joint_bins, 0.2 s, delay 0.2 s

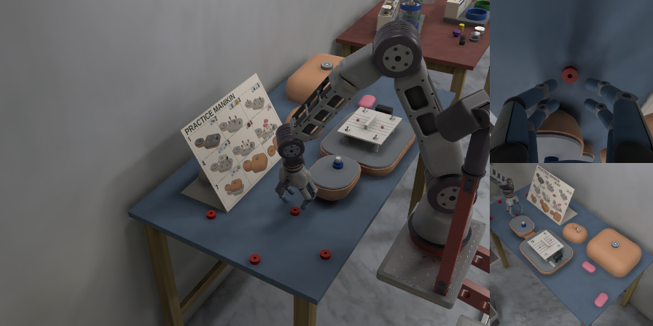R joints -22 20 124 -17 41 36, 716 113 47, 1 -20 -98, 100 0 1, 41, tips 19 -29 146, 18 28 146, -18 29 146, -18 -28 146. Torso joints 311. Base. Camera 129 1196 1108, 47 -65 -60, -83 -55 -5

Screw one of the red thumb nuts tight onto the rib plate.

128 131 129 126 124 130 84 128 128 128 128 128 128 128 128 128 128 128 128 128 128 128 128
